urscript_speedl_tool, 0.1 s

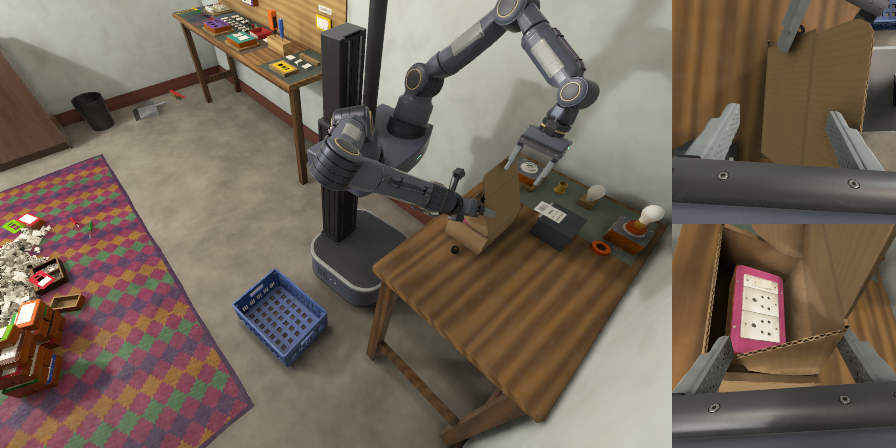R 434 718 663, 79 55 27, 57 -50 -65, 94. L 534 587 693, -26 94 -22, -65 0 76, 78. Base. Camera 856, 0 76 65, 100 0 0

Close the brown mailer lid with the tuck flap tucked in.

speedl(in_tool([0.002, -0.001, 0.009, 0.00, 0.00, 0.00]), a=5) # right
rq_move(37) # right
speedl(in_tool([0.000, 0.006, 0.002, 0.00, 0.00, 0.00]), a=5) # left
rq_move(73) # left
set_base([0.000, 0.000, 0.00])
